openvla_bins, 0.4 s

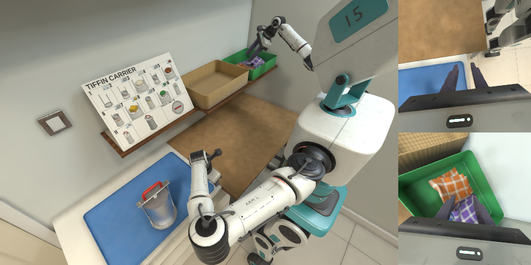R 337 -516 1234, -42 40 82, -5 -91 42, 57. L 68 237 888, 27 53 80, 71 46 -54, 38. Base. Camera 900, -5 -73 -69

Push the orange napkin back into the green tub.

99 139 138 105 136 169 126 128 128 128 128 128 128 76 128 128 128
